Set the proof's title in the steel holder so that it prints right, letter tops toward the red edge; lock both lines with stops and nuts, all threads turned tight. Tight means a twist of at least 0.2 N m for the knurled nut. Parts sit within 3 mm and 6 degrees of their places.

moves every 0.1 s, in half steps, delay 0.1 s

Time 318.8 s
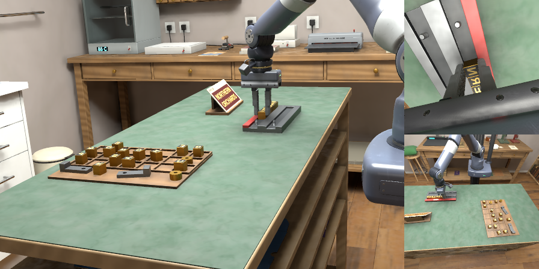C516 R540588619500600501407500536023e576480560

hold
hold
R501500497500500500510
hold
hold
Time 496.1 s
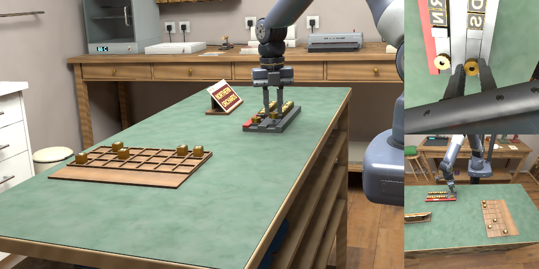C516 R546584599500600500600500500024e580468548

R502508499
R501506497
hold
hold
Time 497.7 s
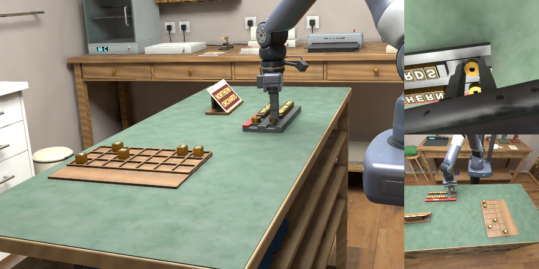C516 R547586598501600499470500404024e580469549

R496500508503606501500
R496500508504606501500
R496500508504608499500
R497500510504606499500
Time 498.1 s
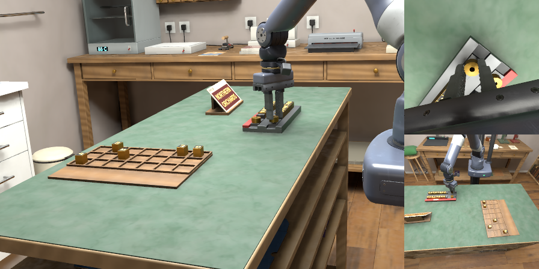C516 R546586598500600499412499453023e580469549

R499500509504604499500
R499500511504604499500
R501500510504604499500
R501500510503604497500
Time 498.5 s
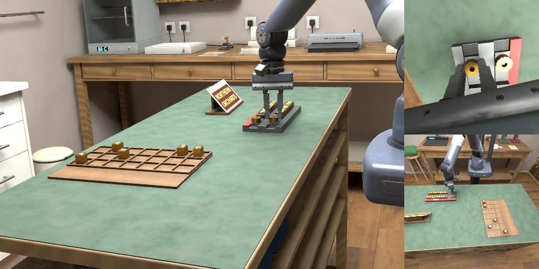C516 R546586598499600499404500529023e580469549

R503500509503604497500
R505500509501606497500
R504500507501604497500
R504500507501606497500
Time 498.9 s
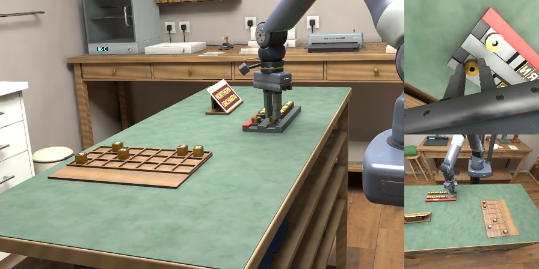C516 R545586598499600499452500587023e580469549

R506500506501606497500
R506500504501606497500
R506500504501604497500
R507500502501600497500
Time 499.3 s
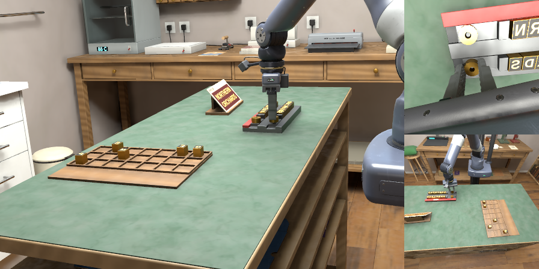C516 R545586599499600500536501593023e580469549

R507500502501564497500
hold
hold
hold
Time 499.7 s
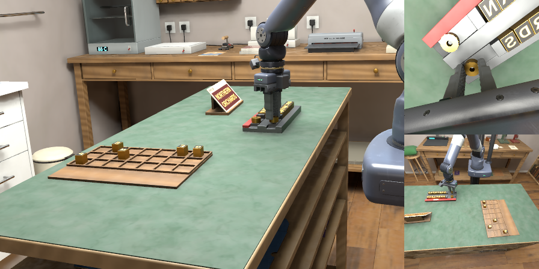C516 R546586599499600500568501573023e580469549

R502498499500500500500
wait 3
R502498499500500500510
hold
hold
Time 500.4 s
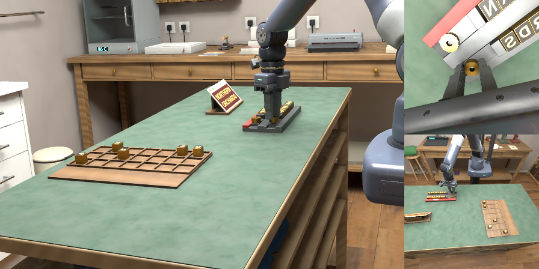C516 R546586599499600500568501573029e580469549

hold
R502500499499484498500
R504500499501442497500
R504500499502404499500
